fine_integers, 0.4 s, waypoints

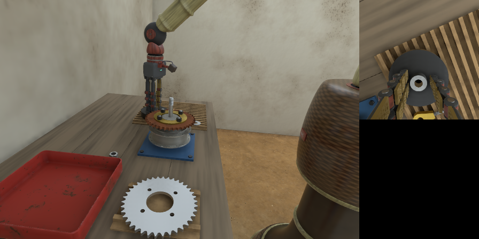R 775 -9 60, -1 1 -100, -18 -98 -1, 40. Camera 465 744 356, 23 -89 -40, -96 -28 6
77461,-938,5980,-31219,2868,141,4027

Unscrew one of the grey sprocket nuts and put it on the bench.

77468,-805,7488,-31217,2999,149,4441
